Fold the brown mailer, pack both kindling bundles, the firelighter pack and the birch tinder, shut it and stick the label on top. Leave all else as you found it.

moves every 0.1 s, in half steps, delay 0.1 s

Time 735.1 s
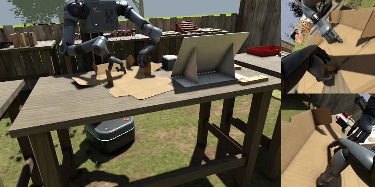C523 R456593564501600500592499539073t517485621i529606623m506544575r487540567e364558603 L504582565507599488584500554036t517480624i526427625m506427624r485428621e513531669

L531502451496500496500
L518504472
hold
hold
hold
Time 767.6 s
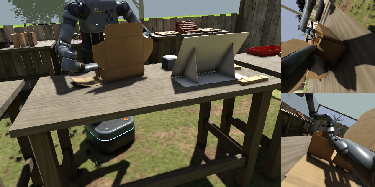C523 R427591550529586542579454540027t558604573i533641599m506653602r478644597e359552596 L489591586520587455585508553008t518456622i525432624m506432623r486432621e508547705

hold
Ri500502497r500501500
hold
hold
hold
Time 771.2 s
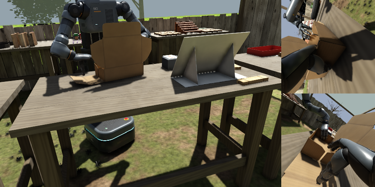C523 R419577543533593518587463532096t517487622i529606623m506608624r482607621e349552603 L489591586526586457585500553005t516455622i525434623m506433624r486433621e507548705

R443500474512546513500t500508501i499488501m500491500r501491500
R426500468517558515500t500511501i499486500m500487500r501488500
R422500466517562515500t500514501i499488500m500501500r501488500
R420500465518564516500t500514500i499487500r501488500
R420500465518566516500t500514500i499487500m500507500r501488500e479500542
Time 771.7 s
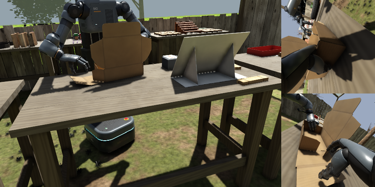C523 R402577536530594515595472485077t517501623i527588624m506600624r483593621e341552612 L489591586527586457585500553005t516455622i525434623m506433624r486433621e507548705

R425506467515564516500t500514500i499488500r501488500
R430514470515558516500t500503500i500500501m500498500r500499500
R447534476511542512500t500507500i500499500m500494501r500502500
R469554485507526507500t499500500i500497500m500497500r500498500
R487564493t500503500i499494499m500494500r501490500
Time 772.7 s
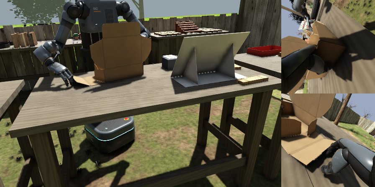C523 R386590530526596515575490435046t517517623i526573624m506586625r485575621e339554624 L489591586527586457585500553005t516455622i525434623m506433624r486433621e507548705

R532434519497490500500t500498500i500505501m500494500
R536438521496484498500t500495500i501507501m500498500r500505500
R540444522496480496500i501506500
R545450524496476496500i501505500r500503500e502500484 L501520504499500499500
R549456523493470496500t500496500i501506499m500503500r500503500e506500478
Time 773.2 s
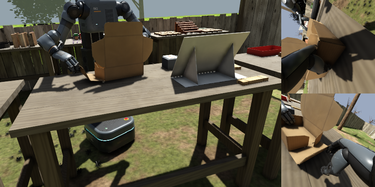C523 R395574536526596514583486446052t517513623i527582625m506581625r484581621e337553624 L489591586526586457585501553005t516455622i525433623m506433624r486433621e507548705

R552462523492466494500r500503500 Lt503487494
R554468523492464494500 Lr500502500
R560472523492464494500i500503500
R566478523492464494500
R569486523492462494500
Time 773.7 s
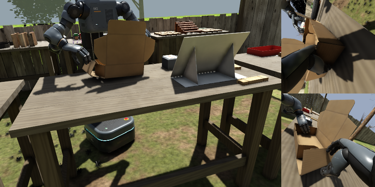C523 R410564543526596514595478476058t517510623i527585624m506584625r484584621e339552616 L489592586527586456585501553005t516455622i525433623m506433624r486434621e507548706

R569496523490462493500i500500501 L501518501r500502499
R569504523490464493500i500497500
R557512517492464494500t500502500
R544518508490464495500 Lr500501500
R534522504485466492500t500503500i500499500
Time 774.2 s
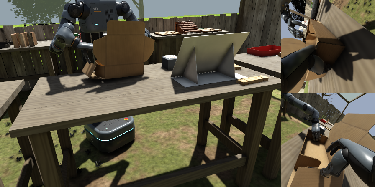C523 R426564549525596515595473513060t517508623i527584624m506584625r484584621e345552607 L489592586527586456585500553005t515455622i525433623m506433624r486434621e507548705

R530526502479470489500t500504500
R524528502479474489500
R520530501478478491500
R514530500479482492500
R511530500480484494500t499503500i500497500m500497500r500497500 Lr500502500
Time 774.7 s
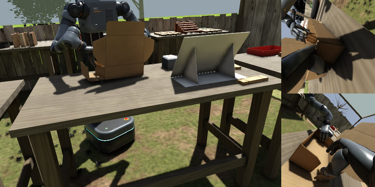C523 R433571549530595503586471542056t518511623i527583624m506584625r484584621e348552604 L489592586528586456585500553005t515455622i525434623m506433624r486433621e506548705

R506526503479488498500t499504500m500499500 Lt505486494
R504524507477492505500t499509499i500494500m500497499r500495500
R501528504477496505500t499518498i499490499m500495499e492506521
R497536500480500502500t499518497i499489499m500493499r500495500
R493540496482502501500t499521495i499487498m500491499
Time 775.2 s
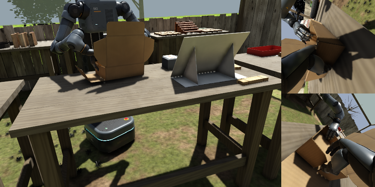C523 R434578551530594486582482554036t520525622i526574624m506579624r485579621e347553607 L489592586528586457584499554005t516456622i525434623m506434624r486434621e506549705

R493538493483504499500t499511497m500492499r500495500
R493536493483504499500t498502501i500496500m500494500
R492534494484502498500t497484505i500505502m500500501
R490526493489502500500t496482505m500500501r500496500
R492520491t497487503i500502501m500499501
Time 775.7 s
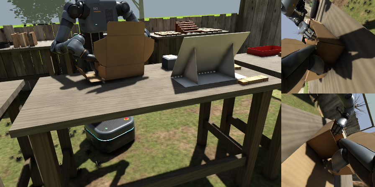C523 R431587549530591471584490554021t518532622i525568624m506571624r485573621e344555615 L489592586528586457584499554005t516456622i525434623m506434624r486434621e506549705

R496512493498502504500t500499501m500500501r500496500
R500506494498502507500t501507499i500496499m500499500r501494500
R502502496498502504500t502516496i499492498m500497499
Rt503524492i499487496m500493497r500496500 Li500502500
Rt502518494i499490497m500494498
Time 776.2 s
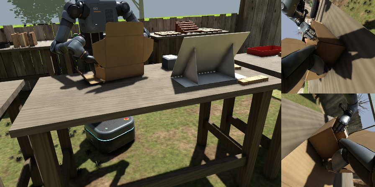C523 R430589548527591468585493552013t518536621i525564623m506568624r486565621e343554616 L489592586528586457584499554005t516456622i525434623m506434624r486434621e506549705

Rt501512496i499492498m500495499r500498500
Rt500501501i500498501m500499501r500497500
Rm500499501r500497500
Rt499487505i500505502m500502502
Rt499492505i500501502m500498502r500495500
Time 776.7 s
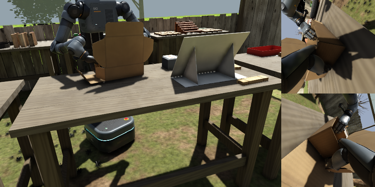C523 R430589548527591468585493552000t518546619i525558623m506563623r486562621e343554616 L489592586528586457584499554005t516456622i525434624m506434624r486434621e506549705

Ri500500502m500497501r500495500
Rt500501501i500498501m500495500r501494500
Rt500505500i500496500m500494499r501494500
Ri500495500m500495500r500495500
Rt499500500i500498500m500499500r500501500
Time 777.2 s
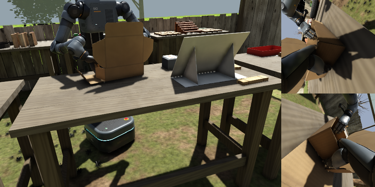C523 R430589548527591468585493552000t517540624i524557625m506558624r487554621e343554616 L489592586528586457584499554005t516456622i525434624m506434624r486434621e506549705

Rt500489500i501509500m500506500r499507499
Rt500489500i501510499
Ri501511499m500505500r499508500
hold
Rt500497500i500500501
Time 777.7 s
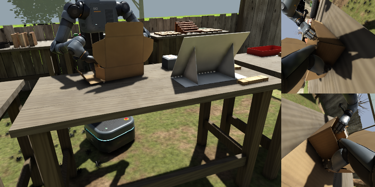C523 R430589548527591468585493552015t517532623i525566624m506563624r486562621e343554616 L489592586528586457584499554005t516456622i525434624m506434624r486434621e506549705

Ri500497501
R501480499
R503448497i500497500
R503424497 Lr500502499
R503418497t500501500e501494477 Li500503499
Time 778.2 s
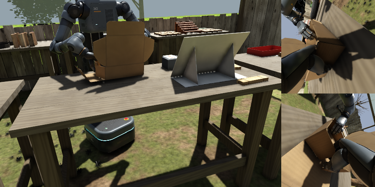C523 R430581548527591468585494552017t517530623i525563625m506563625r486563621e342554614 L489592586528586456584500553005t516455622i525434624m506434624r486434621e506548705

R502420496e505494476 Lt505486495
R500428497e504492475
R501452499
R501482499
hold
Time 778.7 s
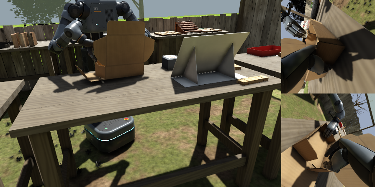C523 R430563548527591468585494552016t517531623i525563625m506563625r486563621e343552609 L489592586527586456585500553005t516455622i525434623m506434624r486434621e507548705

hold
L501508499t504487495
L502500496500500500500t502494498i500501500m500501500r500501500
L503498494t500501500i500499500m500499500r500499500
L503494497
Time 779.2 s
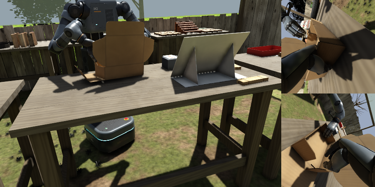C523 R430563548526591468585493552016t517531623i525563625m506563625r486563621e343552608 L489591586527586457585500553006t517456623i525433624m506433624r486434621e507548705

L500474503500504500500t500501500i500499500m500499500
L497450508500508500500t500498499m500500499
L495430513t500500499i500498500m500498500r500499500
R499500499t500502500i500496500m500497500r500497500 L491420511503502503500t500503500i500499501m500501501r500501500e517486498
R493500493503504500500t500504500i499494500m500495500r500495500 L482420501510498507500i500502501m500503501r500501500e514488474
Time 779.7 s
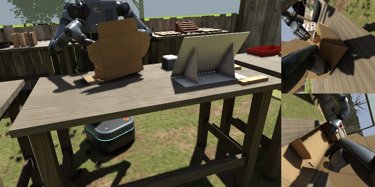C523 R430563548526591468585493552015t517531623i525563625m506563625r486563621e343552608 L488579587526586456586500550011t516459623i525432624m506431624r485431621e510545705

R488500487507510502500i499494500m500495500r500495500 L467428482517496512500t500504501i500502501r500501500e510488444
R484502480510514502500t500504500i499494499m500495500r500495500 L438462454526498516500i500504500m500505500
R481502477511516500500t500504500i499494499m500495500r500495500 L417500435533502518500i500505500m500505500r500499500
R480502475511516500500m500495500r500495500 L431550444532504517500i500505500m500505500
R477502472511518500500t500504500i500497500m500495500r500495500 L457588466525502515500i500505500m500505500
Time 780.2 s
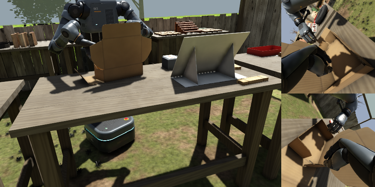C523 R426564543523594473590490542001t517537623i524553624m506555625r487555621e343552608 L473570578514596476586500551009t516463623i525436625m506438624r486432621e511542686

R480500475511518500500t500504500 L483594488515502510500i500505500m500505500
R481498480511518500500t500504500 L499580499508500506500i500505500m500505500
R481500480511516500500t500502499i500498499m500499499 L503560500504500504500i500505500m500505500
R481502480510514502500t501507498i500495499m500498499 L500542500501500501500i499505500m500505500
R484502483510512502500t501506498 L500534500i499506500m500504500
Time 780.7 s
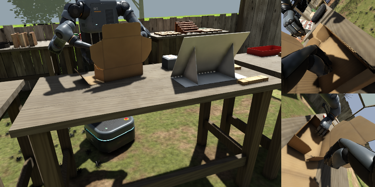C523 R420564537519596480596487526000t517540623i524552625m506551624r487551621e343551607 L470591575507599488587500550002t516463624i524444625m506446625r486432621e504544677

R486500485507510502500t500503499i500497499m500499500 L500528500t501496499i500502499m500501499r500501500
R495500491503506500500 L504522504t501490498i500503499m500502499
R502500496 Lt502486496i500504498m500503499r500502500
Lt502487496m500503499
Lr500502499
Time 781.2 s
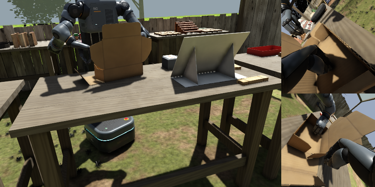C523 R418564535517597483597486519000t516540623i524551625m506550624r487551621e343551606 L469593575506599487587501550000t516459623i524449624m506449624r486433621e503545677

Lt502489496
Li500505498
hold
R504500499
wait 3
R497528503 Lt501496499i500501500m500501500r500499501
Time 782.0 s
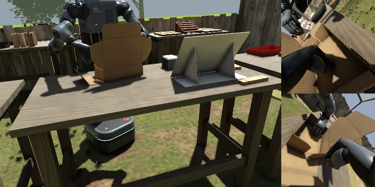C523 R418564535517597483597486519000t516540623i524551625m506550624r487551621e343551605 L469593575506599487587501550000t516458623i524449624m506449624r486435620e503545677

R491558505 Lt501499499i500499500m500499500
R488572508 Lm500499500
R494570511e502514534 L507520504t501496499i500501500m500501500
R516550523 Lt502490497i500504499m500503499r500502500
R540528534 Lt502488496i500505498
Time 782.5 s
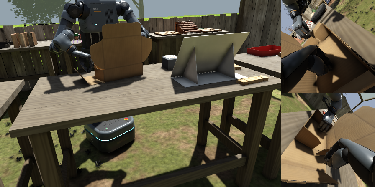C523 R416579537517597483597486519000t516540623i524551625m506550624r487551621e342553612 L469593575506599487587501550000t516460623i524449623m506449624r486434621e503545677

R555510541
R561502544 Lr500502499
R562500540
R564502530 Lr500501500
R569502512e539512488
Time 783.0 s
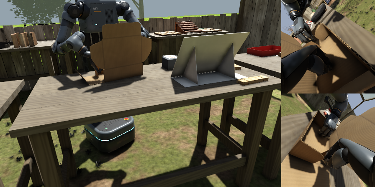C523 R431581548517597483597486519000t516540623i524551625m506550624r487551621e346556616 L469593575506599487587501550000t516458622i524449623m506449624r486437620e503545677

R568498496
R545478493 Lr500501500
R517456495 Lt501497499i500501500m500501500
R490442498
R473440501 Lt502492497i500504499m500502499
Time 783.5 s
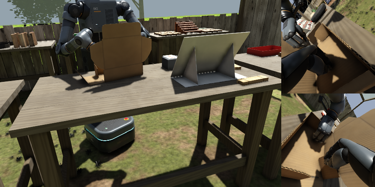C523 R442574548517597483597486519000t516540623i524551625m506550624r487551621e353558611 L469593575506599487587501550000t516459623i524449623m506449624r486438621e503545677

R456456494 Lt502489496i500505498m500503498r500501500
R442472486e476494506
R434484482
R433486481 Lr500501500
R435488481
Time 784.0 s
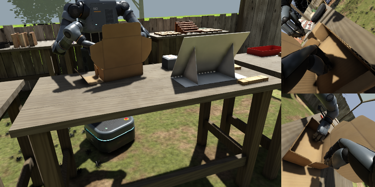C523 R427564546518597483597486519000t516540623i524551625m506550624r487551621e348555611 L469593575506599487587501550000t516458622i524449623m506450624r486439621e503545677

R443488483
R466494488 Lr500501500
hold
hold
Lr500501500
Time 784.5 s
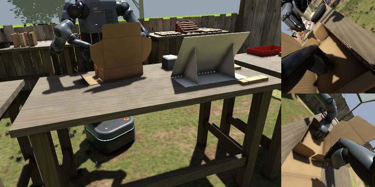C523 R417562543518597483597486519000t516540623i524551625m506550624r487551621e342553613 L469593575506599487587501550000t516458622i524449623m506450624r486440621e503545677

R497502497503504500500t501503499i500498499r500501500
R468508489516520496500t501495501i501506501m500508501r499508501
R438516478529540492500t500480502i502520502m500522502r498520501 Lr500501500
R417522471536552491500t500473501i502526501m500533501r497530500e497508538
R408524469540556490500t500475499i502525499m500523499r498523499e499508534
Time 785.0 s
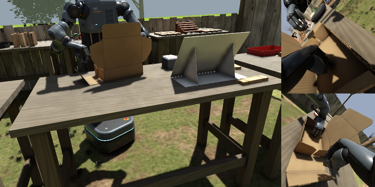C523 R408565541519598494598481497019t517529625i525563626m506565626r486565622e342554616 L469593575506599487587501550000t516458622i524449623m506450624r486441621e503545677

R406524470543558490500m500512498r499512499e496504528 Lr500501500
R410528472541558491500t500494499m500504499r500505499e496502523 Lt502493498i500503500m500501500
R430540478534550493500 Lt501499500i500500501m500499500r500499500
R456552489524538496500 Lt501499500i500499501r500499500
R484560498514524500500 Lt501499499
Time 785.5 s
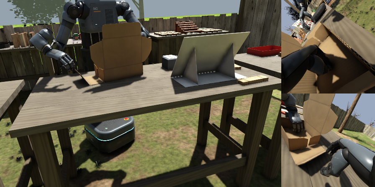C523 R385573535532593516580483443057t517510624i527583625m506583625r484584621e341555624 L469593575506599487587501550000t516459623i524450624m506449624r486441621e503545677

R507562504507514502500 Lm500501500
R515562508504510502500 Lt501493497i500501499m500502499
R521558511503506503500 Lt502488496i500504498m500503499r500501500
R532536517
R542508521 Li500505499
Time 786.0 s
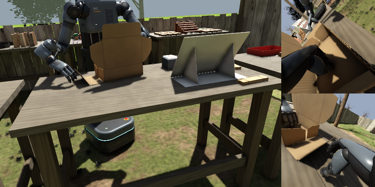C523 R387589537533593519574487433057t517510624i527583625m506584625r484584621e345558630 L469593575506599487587501550000t516458622i524449623m506449624r486441621e503545677

R543482523499498499500 Lt503489497r500501500
R539468518497492494500
R536460512497484491500 Lt502497499i500500499m500501500
R534456510496476487500e505502479 Lt501499500i500499500
R535458508495470483500i500501500 Lt501499499
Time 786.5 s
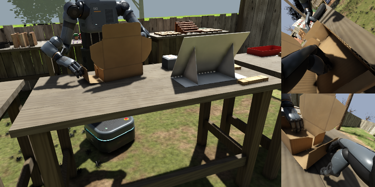C523 R398582542535591519578482440057t517510624i527583625m506584625r484584621e347559633 L469593575506599487587501550000t516459623i524449623m506449625r486443621e503545677

R541466508492466480500 Lt501496498i500501500
R546474508489460474500 Lt502491497i500503499m500503498
R551482510488458473500i500502500 Lt502488496i500505498r500501500
R553490510487456471500
R556498510484454468500
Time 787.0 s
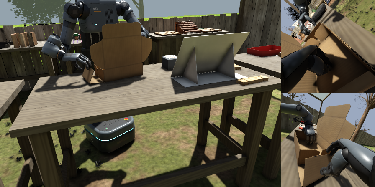C523 R409574546547585525588460473057t517510624i527584625m506583625r484584621e349559624 L469593575506599487587501550000t516458622i524449623m506449624r487443621e503545677

R555502509481454471500i500499500 Lr500501500
R554506507477458475500
R551506507471462484500
R548506510468468492500t500502500 Lt502496499i500501500m500501499
R542502510465474503500 Lt501499500i500499501m500501500
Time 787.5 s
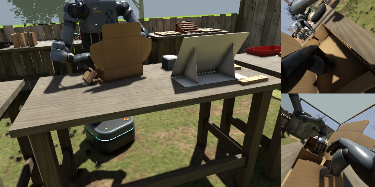C523 R423574548553580527579441519058t517509624i527583625m506584625r484584621e356559613 L469593575506599487587501550000t515458622i524449623m506449624r487444621e503545677

R538496508463482513500 Lt501499500m500501500
R531494509464490517500t500502500 Lm500501500
R525496512468496519500t500502500e497502508 Lt501498499
R520498509474500519500
R515498508478502518500 Lt501498499
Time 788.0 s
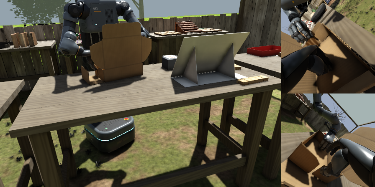C523 R431574551539592505581463545057t517510624i527583625m506584625r484584621e357558611 L469593575506599487587501550000t516460623i524449624m506449624r487444621e503545677

R508500503488502511500t500499500
R506500500
hold
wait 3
R500502497
R500504497
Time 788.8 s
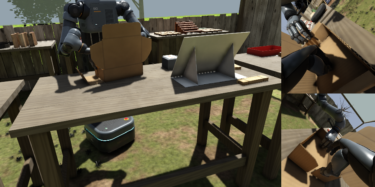C523 R432573551533594497584472547057t517510624i527583625m506584625r484584621e356558612 L469593575506599487587501550000t516460623i524449624m506449624r487444621e503545677

hold
hold
hold
R496468496t500506500i499494500m500494500r501494500 Li500498500
R481438488501500499500t500511500i499489500m500489500r501489500 Lt501498499
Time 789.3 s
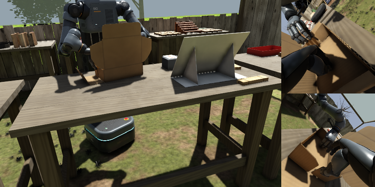C523 R432573551533594498584472547057t517510624i527583625m506583625r484584621e356558612 L469593575506599487587501550000t516460623i524449624m506449624r487444621e503545677

R440450471506500497500t500503500i500498500m500499500r501494500
R401482453511498495500t500507499i500497499m500499499r501495500e448470474 Li500499501
R384498444514496492500t500502500i500496500m500496500r500497500e425454469
R384504444512498492500t500503500i500495500m500495500r500495500e423446468
R404514453510498493500t500503500i500496500m500495500e436450475
